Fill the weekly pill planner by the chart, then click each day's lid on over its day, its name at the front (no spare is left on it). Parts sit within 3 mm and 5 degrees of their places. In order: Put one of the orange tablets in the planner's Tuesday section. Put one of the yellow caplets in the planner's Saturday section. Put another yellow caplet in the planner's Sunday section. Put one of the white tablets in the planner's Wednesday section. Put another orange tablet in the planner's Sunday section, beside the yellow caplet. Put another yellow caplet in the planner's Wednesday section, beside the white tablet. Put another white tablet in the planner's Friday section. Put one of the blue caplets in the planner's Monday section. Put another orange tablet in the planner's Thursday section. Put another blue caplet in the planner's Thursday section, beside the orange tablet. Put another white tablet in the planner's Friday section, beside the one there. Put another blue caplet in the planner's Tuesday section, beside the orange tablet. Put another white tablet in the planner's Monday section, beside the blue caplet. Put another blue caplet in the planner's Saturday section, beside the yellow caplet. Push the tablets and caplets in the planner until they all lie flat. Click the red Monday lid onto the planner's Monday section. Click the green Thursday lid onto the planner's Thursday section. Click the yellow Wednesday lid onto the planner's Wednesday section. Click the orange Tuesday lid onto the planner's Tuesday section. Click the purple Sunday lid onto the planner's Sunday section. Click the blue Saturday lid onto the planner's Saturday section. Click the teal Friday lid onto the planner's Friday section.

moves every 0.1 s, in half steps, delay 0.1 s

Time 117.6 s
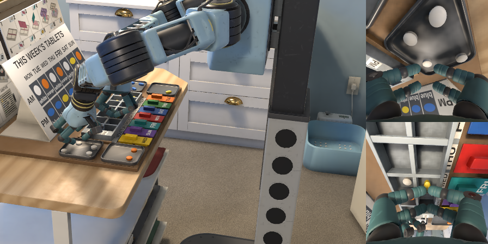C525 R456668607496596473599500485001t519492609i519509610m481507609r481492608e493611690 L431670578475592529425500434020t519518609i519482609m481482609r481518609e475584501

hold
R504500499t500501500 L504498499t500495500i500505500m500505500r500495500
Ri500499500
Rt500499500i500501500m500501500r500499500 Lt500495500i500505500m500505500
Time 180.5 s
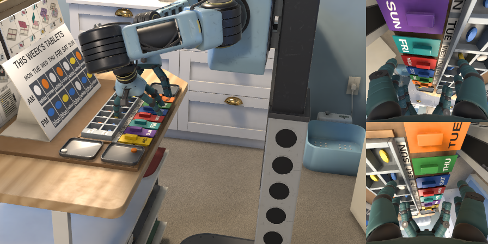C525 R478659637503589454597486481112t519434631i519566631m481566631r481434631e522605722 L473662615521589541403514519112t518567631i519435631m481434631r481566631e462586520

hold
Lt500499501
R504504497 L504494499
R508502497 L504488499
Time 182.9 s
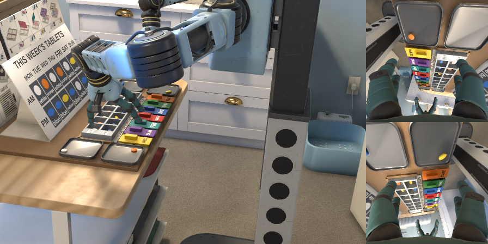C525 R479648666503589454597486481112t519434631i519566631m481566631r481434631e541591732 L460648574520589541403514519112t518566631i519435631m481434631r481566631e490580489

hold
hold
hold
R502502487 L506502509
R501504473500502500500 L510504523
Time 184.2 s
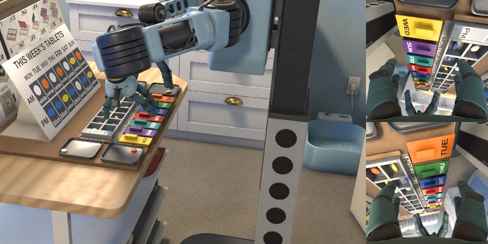C525 R479655641499589455594485470112t519434631i519566631m481566631r481434631e526601726 L468655597518589541402514512112t518566631i519434631m481434631r481566631e473582503

R504528465 L515528528
R503532483 L508532513
R501532494 L503532504
R502526498 L502526502
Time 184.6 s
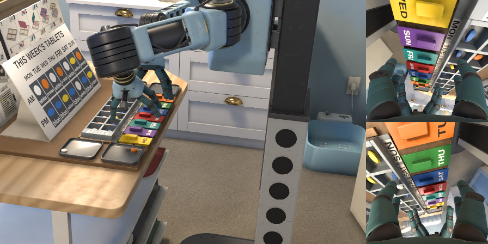C525 R479659633497589455593486466112t519434631i519566631m481566631r481434631e522606722 L471659604517589542401514510112t518566631i519434631m481434631r481566631e469584509

R502516500
R502508502500498500500 L502508498
R502502512500482500500 L501502492500510500500
R502500522500466500500 L501500484500520500500
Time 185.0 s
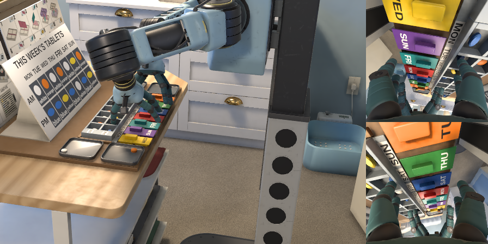C525 R479663633497589455593486466112t518434631i519566631m481566631r481434631e522607722 L471663604517589542401514510112t518566631i519434631m481434631r481566631e468586510

R501500530500452500500 L501500482500530500500
R500500535500448500500 L501500486500532500500t500501499
R500500524498460498500t500501500 L503500491500526500500
R501498514 L503498495
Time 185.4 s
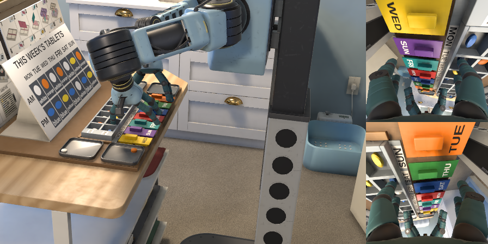C525 R479663637506589455598487486112t518434631i519566631m481566631r481434631e522606722 L471663602522589540404513523112t518566631i519434631m481434631r481566631e469586509

R501492506500490498500 L504492497t501500500
R502484502 L502484500
R502476500t501500500 L502474500
R502470502t500499500 L502470502
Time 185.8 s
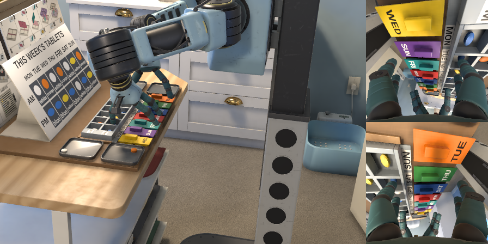C525 R479662639511589456599486497112t518435631i519566631m481566631r481434631e521605722 L471662601524589538405513529112t519567631i519434631m481434631r481566631e469585509

R503468506 L504476511500498500500t499500500
R503468514500502500500 L505486526500494500500
R504466534500506500500 L507494550500490500500e473496540
R503462558500510500500 L508498568500484500500e464496557
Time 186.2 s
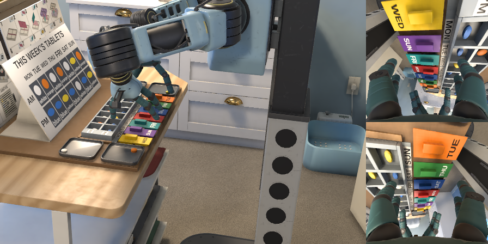C525 R479657640511589456599486496112t518434631i519566631m481566631r481434631e522603724 L471658603524589539405513528112t518566631i519434631m481434631r481566631e467584511

R502462589500516500500 L510498567500484500500
R500466610500518500500 L508500555500488500500
R500472614500518500500 L506506535
R500476602500516500500 L505514517
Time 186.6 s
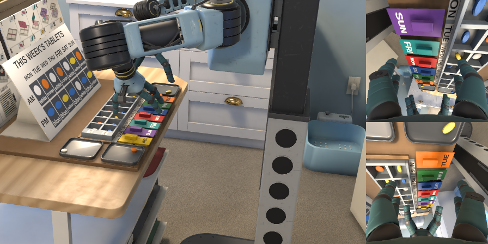C525 R479651654507589455598486488112t518434631i519566631m481566631r481434631e534595730 L472658613521589540403514520112t518566631i519434631m481434631r481566631e462584519

R500482579500512500500 L503520506
R502488555500508500500 L502520500
R501494530
hold
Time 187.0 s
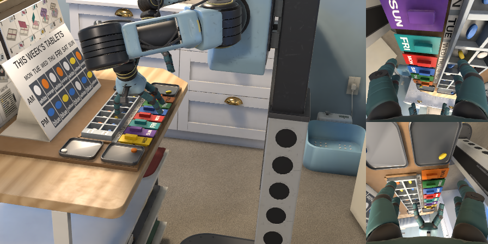C525 R479649665504589454597486482112t518434631i519566631m481566631r481434631e540591732 L473661615521589540403514520112t518566631i519434631m481434631r481566631e462585521

hold
hold
hold
L506500497
L508502497
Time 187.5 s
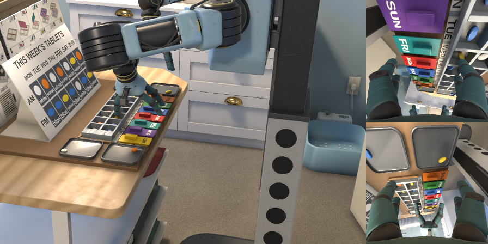C525 R479648667504589454597486481112t518434631i519566631m481566631r481434631e541590732 L473661615521589540403514520112t518566631i519434631m481434631r481566631e462586521

L509502496
L512502498
L512502498
R502498500 L512502498
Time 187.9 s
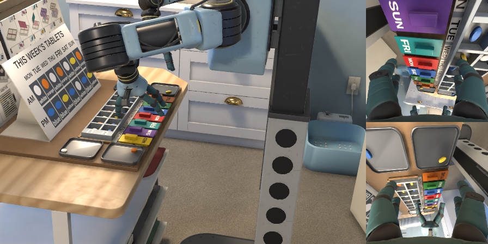C525 R479648667504589454597486481112t518434631i519566631m481566631r481434631e541590732 L474662614521589540403514520112t518567631i519434631m481434631r481566631e462586520

hold
L506500497t501499501
L504496497t501498501
L504488497
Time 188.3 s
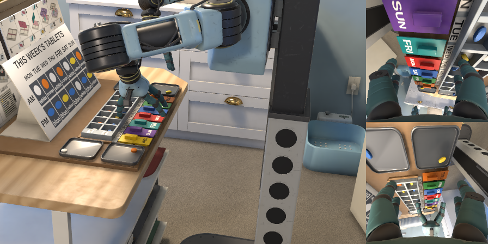C525 R479648667504589454597486481112t518434631i519566631m481566631r481434631e541590732 L475662614521589540403513520112t518568630i519434631m481434631r481566631e462586520

L502480500t501497501
L502474500t500499500
L503478508
L503486518t499501500
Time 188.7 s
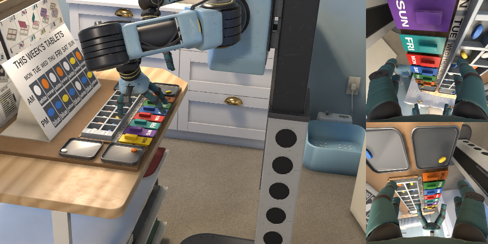C525 R479648667504589454597486481112t518434631i519566631m481566631r481434631e541590732 L475659614521589540403514520112t519565631i519434631m481434631r481566631e462585520

L504492534
L504496546
L504498546
L505500538
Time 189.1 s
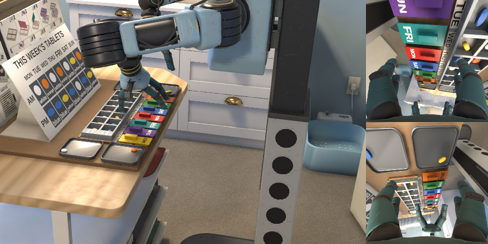C525 R479648667504589455597486481112t518434631i519566631m481566631r481434631e541590732 L475658619521589540403514520112t518566631i519434631m481434631r481566631e461585524

L504508522
L504516509
L502520502
L502518500
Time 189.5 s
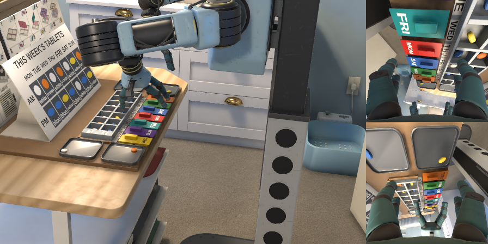C525 R479648667504589454597486481112t518434631i519566631m481566631r481434631e541590732 L476659623521589540403514520112t518566631i519434631m481434631r481566631e459586529

L500512500
hold
L498504500
L494502501
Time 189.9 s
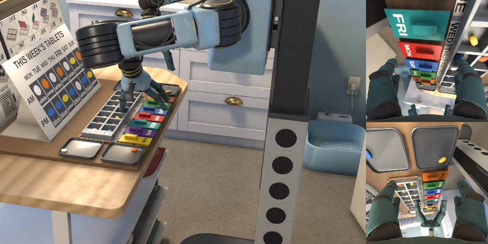C525 R479648667504589454597486481112t518434631i519566631m481566631r481434631e541590732 L476661624521589540403514520112t518566631i519434631m481434631r481566631e459587529

L492504501
L491502504
hold
hold
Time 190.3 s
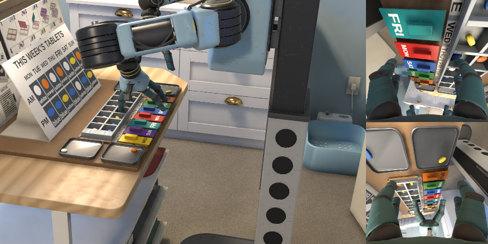C525 R479648667504589454597486481112t518434631i519566631m481566631r481434631e541590732 L474662624521589540403514520112t518566631i519434631m481434631r481566631e459588530

L500494498
L502488498
L502480498
L502472498e499482494
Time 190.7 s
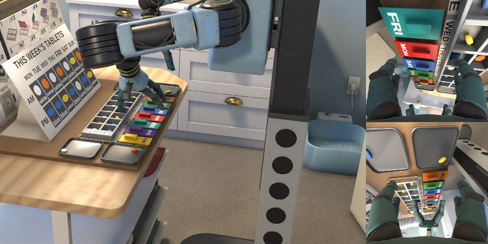C525 R479648667504589454597486481112t518434631i519566631m481566631r481434631e541590732 L474661624521589540403514520112t518566631i519434631m481434631r481566631e459588530

L501468492e501480492
L496466480e504476479
L489466451
L479464420
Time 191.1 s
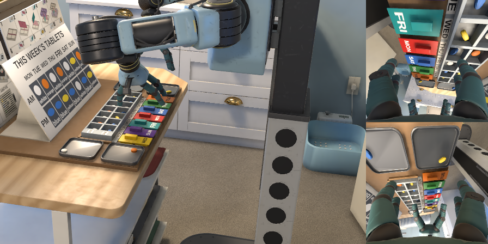C525 R479648667504589454597486481112t518434631i519566631m481566631r481434631e541590732 L474656623521589540403514520112t518566631i519434631m481434631r481566631e459585528

L470468381
L463472352
L457478333
L457480329
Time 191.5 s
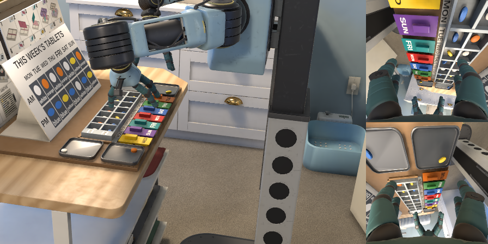C525 R479648667504589454597486481112t518434631i519566631m481566631r481434631e541590732 L468651605520589541403513519112t518566631i519434631m481434631r481566631e466582513

L461484340
L467486362
L475490395
L483492428
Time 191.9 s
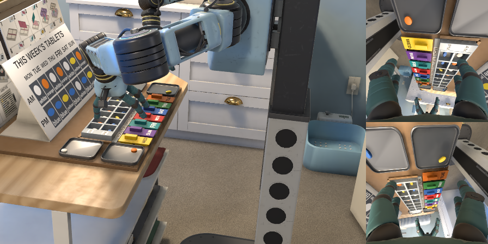C525 R479648667504589454597486481112t518434631i519566631m481566631r481434631e541590732 L462649581520589541403513520112t518566631i519434631m481434631r481566631e483581494

L490496457
hold
hold
hold
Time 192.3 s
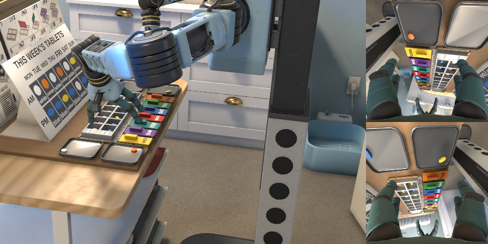C525 R479648667504589455597486481112t518434631i519566631m481566631r481434631e541590732 L460648574521589541403514520112t518566631i519434631m481434631r481566631e490580490

hold
hold
L506500511
L511502526
L520508555e458498526
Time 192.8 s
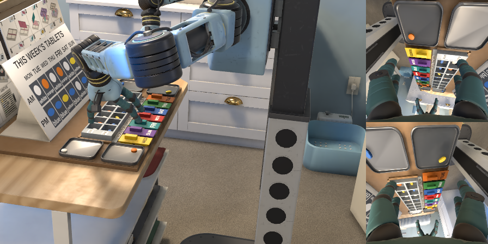C525 R479648667504589455597486481112t518434631i519566631m481566631r481434631e541590732 L460648574521589540403514520112t518566631i519434631m481434631r481566631e490580490

L528512584e437500544
L538516619e411500569
L547520644e395504594
L554522661502498500500e389508618
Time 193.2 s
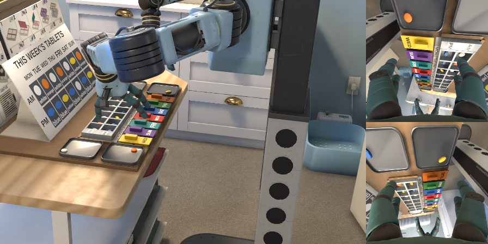C525 R479648667504589455597486481112t518434631i519566631m481566631r481434631e541590732 L464650588521589540403514520112t518566631i519434631m481434631r481566631e481580496

L556522665
L552524653
L546524632
L536524597
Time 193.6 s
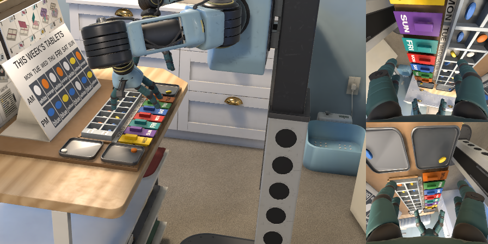C525 R479648667504589455597486481112t518434631i519566631m481566631r481434631e541590732 L473655615521589540403515519112t518566631i519434631m481434631r481566631e462583520

L524524565
L514526534
L507528515
L505526503
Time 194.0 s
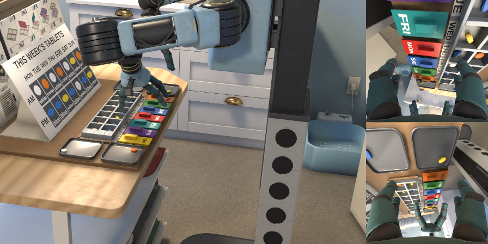C525 R479648667504589455597486481112t518434631i519566631m481566631r481434631e541590732 L476658623521589540403514519112t518566631i519434631m481434631r481566631e459585528

L502522500
hold
L500508500
L498504500
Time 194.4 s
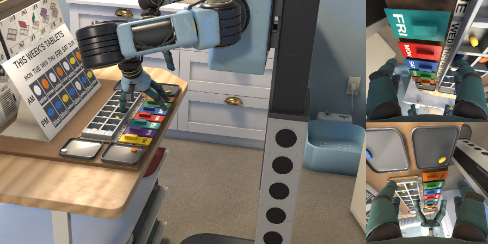C525 R479648667504589454597486481112t518434631i519566631m481566631r481434631e541590732 L476662624521589541403514519112t518566631i519434631m481434631r481566631e459588529

L494506501t501500500
L494504501
L496502501
L500494500
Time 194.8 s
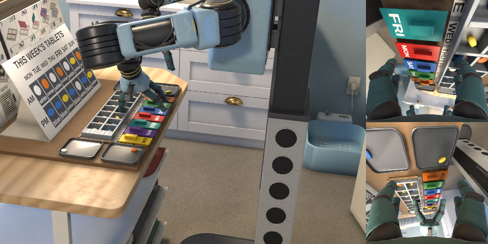C525 R479648667504589454597486481112t518434631i519566631m481566631r481434631e541590732 L475662624521589541403514519112t518567631i519434631m481434631r481566631e459588529

L502486500
L502476498
L501470496
L498476490
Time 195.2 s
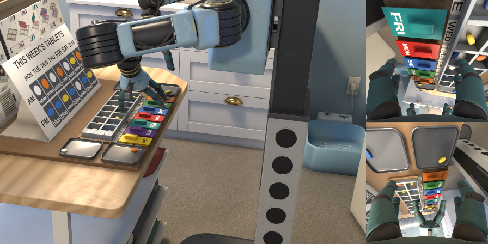C525 R479648667504589454597486481112t518434631i519566631m481566631r481434631e541590732 L475660624521589541403514519112t519566631i519434631m481434631r481566631e459587529

L496484480e505486481
L493494463e510488468
L491498449
L492498447
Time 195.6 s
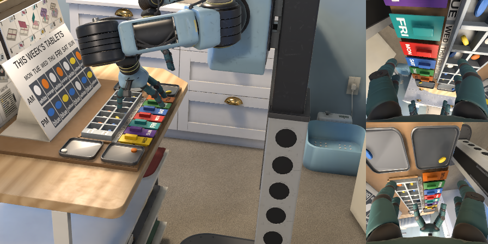C525 R479648667504589454597486481112t518434631i519566631m481566631r481434631e541590732 L473658620521589541403514519112t519566631i519434631m481434631r481566631e460585524

L494500456
L497510472
L499520486
L499524494
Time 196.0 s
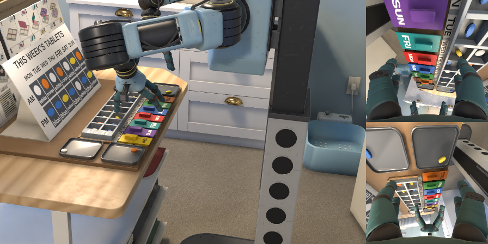C525 R479648667504589454597486481112t518434631i519566631m481566631r481434631e541590732 L473659614521589541403514519112t519566631i519434631m481434631r481566631e462585520

L500522498
L502514498
hold
L499502496
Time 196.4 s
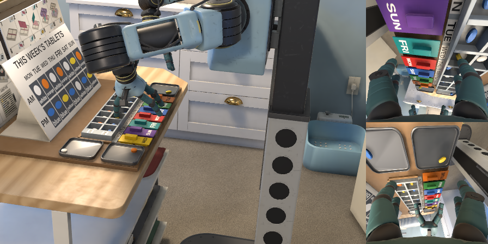C525 R479648667504589454597486481112t518434631i519566631m481566631r481434631e541590732 L472662614521589541403514519112t519566631i519434631m481434631r481566631e462586520

L497502494
L496502491t500499500
L496502491
L496504491
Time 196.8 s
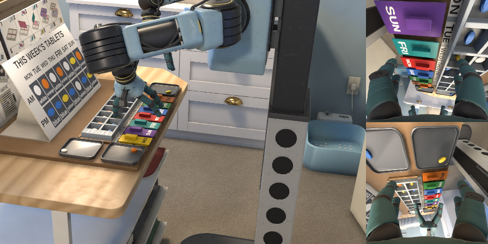C525 R479648667504589454597486481112t518434631i519566631m481566631r481434631e541590732 L472662613521589541403514519112t519567631i519434631m481434631r481566631e463586519

L494504491t500499500
hold
L497498494t500501500
L502492498t500501500
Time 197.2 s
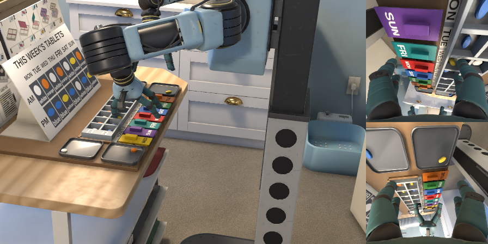C525 R479648667504589454597486481112t518434631i519566631m481566631r481434631e541590732 L471663612521589541403514519112t519565631i519434631m481434631r481566631e463586518

L502484498
L502476500
L502470498
L501466492
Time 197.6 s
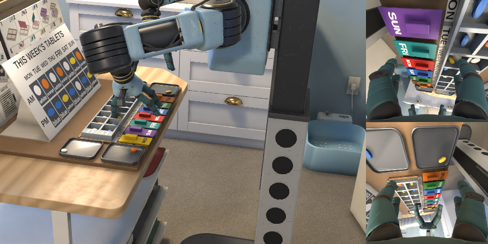C525 R479648667504589454597486481112t518434631i519566631m481566631r481434631e541590732 L471660612521589541403514519112t519566631i519434631m481434631r481566631e463585517

L498464478
L489462449
L479462416
L468464378e577476399
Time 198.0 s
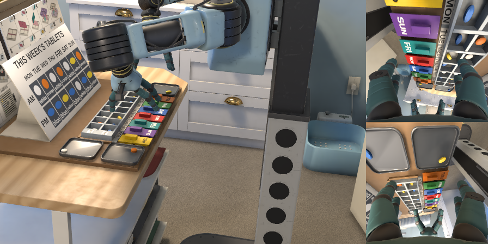C525 R479648667504589454597486481112t518434631i519566631m481566631r481434631e541590732 L470655608521589541403514519112t519566631i519434631m481434631r481566631e465583514

L461468353
L460474349
L466480360
L474484391
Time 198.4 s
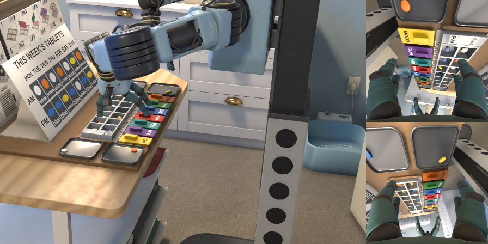C525 R479648667504589454597486481112t518434631i519566631m481566631r481434631e541590732 L463650586520589541403514519112t519566631i519434631m481434631r481566631e479580498

L482490424
L490494455
hold
hold
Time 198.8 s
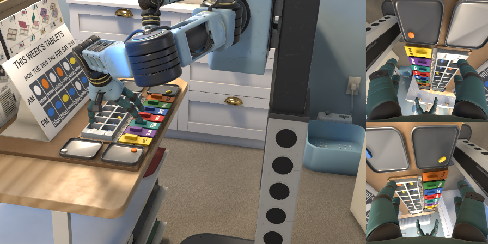C525 R479648667504589455597486481112t518434631i519566631m481566631r481434631e541590732 L460648574521589541403514519112t519566631i519434631m481434631r481566631e489580490

hold
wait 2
L506500509500502500500
L510504523500504500500
L521508547500510500500
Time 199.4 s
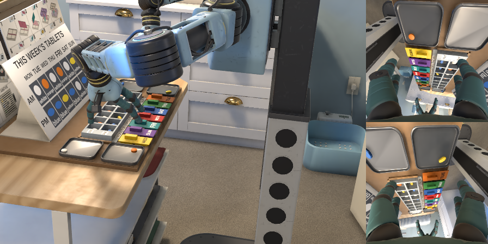C525 R479648667504589455597486481112t518434631i519566631m481566631r481434631e541590732 L460648574521589541403514519112t519566631i519434631m481434631r481566631e490580490

L529512572500516500500
L541516600500524500500e414500564
L549518625500530502500
L554522641500534502500
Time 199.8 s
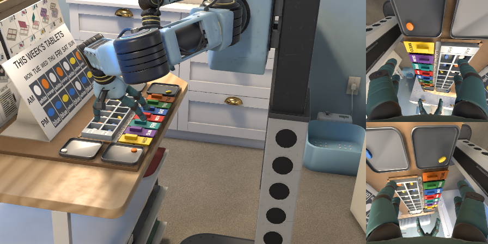C525 R479648667504589455597486481112t518434631i519566631m481566631r481434631e541590732 L465650586525589538405514528112t519566631i519434631m481434631r481566631e477580499

L557524646500536502500
L553524633500532500500
L547524613502526500500
L535524581502518502500
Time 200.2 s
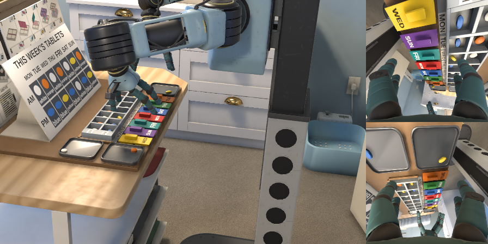C525 R479648667504589455597486481112t518434631i519566631m481566631r481434631e541590732 L472654605531589533411515543112t519566631i519434631m481434631r481566631e465582514

L524524555502512502500
L513528528
L506534511
L503532504
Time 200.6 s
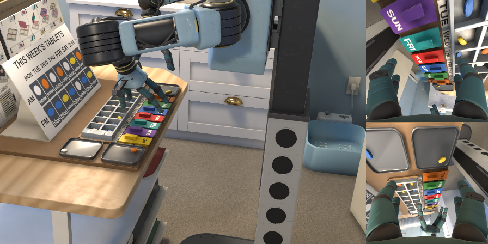C525 R479648667504589455597486481112t518434631i519566631m481566631r481434631e541590732 L476658616533589530415514551112t519566631i519434631m481434631r481566631e460585526

L502526500
hold
L502508500500496500500
L501502506500482500500e499494496
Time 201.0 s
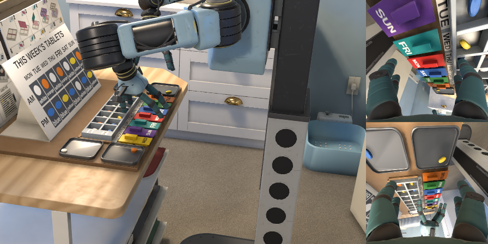C525 R479648667504589455597486481112t518434631i519566631m481566631r481434631e541590732 L477662617533589531415514551112t519566631i519434631m481434631r481566631e459588528

L500500512500464500500
L502500520500454500500
L503500526502454500500
L505500530502456500500
